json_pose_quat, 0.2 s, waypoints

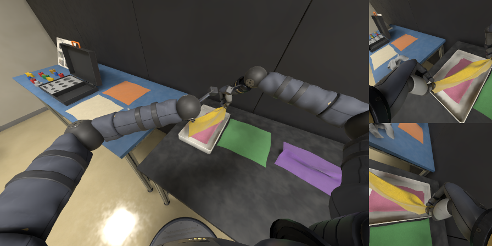R 615 -287 180, 3 -8 -100, 93 37 0, 0, tips 13 35 124, 17 48 125, 7 45 62, -10 43 56, -22 42 51. L 533 -103 179, 14 -35 -93, -93 -38 0, 0, tips 14 -39 124, 17 -53 125, 7 -44 64, -10 -43 57, -22 -41 52. Base. Head -8 46. Camera 130 -12 580, 69 -10 -72, -14 -99 0
{"right": {"position": [0.615, -0.287, 0.180], "rotation": [0.034, 0.563, 0.826, -0.024], "gripper": 0.000, "thumb": [0.013, 0.035, 0.124], "index": [0.017, 0.048, 0.125], "middle": [0.007, 0.045, 0.062], "ring": [-0.010, 0.043, 0.056], "little": [-0.022, 0.042, 0.051]}, "left": {"position": [0.533, -0.103, 0.179], "rotation": [0.107, 0.815, -0.548, 0.155], "gripper": 0.000, "thumb": [0.014, -0.039, 0.124], "index": [0.017, -0.053, 0.125], "middle": [0.007, -0.044, 0.064], "ring": [-0.010, -0.043, 0.057], "little": [-0.022, -0.041, 0.052]}, "base": [0.000, 0.000, 0.000], "head": [-0.141, 0.802]}

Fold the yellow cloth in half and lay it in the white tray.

{"right": {"position": [0.630, -0.283, 0.180], "rotation": [0.039, 0.541, 0.840, -0.021], "thumb": [0.017, 0.051, 0.119], "index": [0.020, 0.030, 0.117], "middle": [0.007, 0.044, 0.063], "little": [-0.021, 0.042, 0.051]}, "left": {"position": [0.539, -0.103, 0.179], "rotation": [0.098, 0.828, -0.528, 0.160], "thumb": [0.015, -0.044, 0.122], "index": [0.018, -0.047, 0.123], "middle": [0.007, -0.044, 0.065]}, "base": [0.000, 0.000, 0.001]}
